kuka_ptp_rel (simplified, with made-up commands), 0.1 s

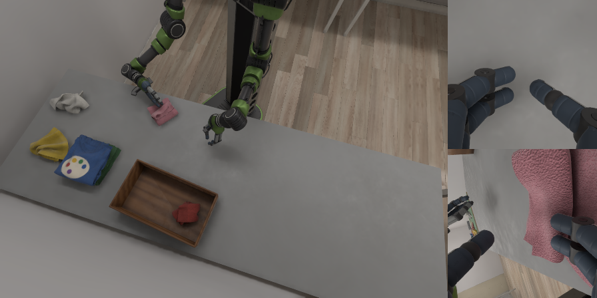R joints 11 13 54 96 -107 69, 482 -73 853, -4 88 -47, 2 -46 -88, 54, tips 0 -36 145, 12 35 147, -12 35 147. L joints 28 -14 115 47 -101 59, 429 281 873, 42 -2 -91, -6 -100 0, 14, tips 0 16 145, 12 -15 147, -12 -15 147. Torso joints 679. Base. Camera 651 619 1835, -23 -25 -94, -74 68 1

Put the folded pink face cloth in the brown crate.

R: PTP_REL {A1 0.42, A2 -0.30, A3 0.71, A4 -0.28, A5 0.00, A6 0.30}
R: GRIP(54.2)
